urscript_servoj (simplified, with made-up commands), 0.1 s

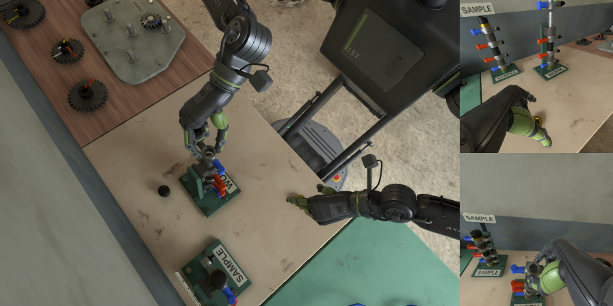R joints 100 34 -83 103 62 -75 102, 562 -47 259, 17 46 -87, 94 -33 1, 13, tips 15 27 124, 15 66 125, 7 45 63, -10 43 56, -22 42 51. L joints 96 70 -119 132 51 -28 76, 381 143 54, -12 -48 -87, -97 25 0, 54, tips 15 -1 126, 15 -95 127, 6 -44 74, -10 -40 66, -21 -39 59. Torso joints 406. Camera 688 134 796, -27 -26 -93, -78 62 6
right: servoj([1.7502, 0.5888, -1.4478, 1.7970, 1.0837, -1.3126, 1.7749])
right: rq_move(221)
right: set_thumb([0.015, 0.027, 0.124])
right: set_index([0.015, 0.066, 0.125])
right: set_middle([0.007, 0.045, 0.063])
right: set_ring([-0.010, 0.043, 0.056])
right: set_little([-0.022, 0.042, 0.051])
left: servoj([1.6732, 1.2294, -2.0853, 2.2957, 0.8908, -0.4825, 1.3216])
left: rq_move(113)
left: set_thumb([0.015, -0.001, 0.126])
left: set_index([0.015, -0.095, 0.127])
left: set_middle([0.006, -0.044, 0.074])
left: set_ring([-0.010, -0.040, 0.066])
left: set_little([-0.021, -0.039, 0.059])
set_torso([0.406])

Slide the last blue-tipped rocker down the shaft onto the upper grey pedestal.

right: servoj([1.7307, 0.5902, -1.4582, 1.8110, 1.0539, -1.3080, 1.7967])
right: rq_move(255)
right: set_thumb([0.016, 0.040, 0.120])
right: set_index([0.017, 0.053, 0.121])
right: set_ring([-0.010, 0.042, 0.056])
left: rq_move(126)
left: set_thumb([0.016, -0.004, 0.124])
left: set_index([0.015, -0.091, 0.126])
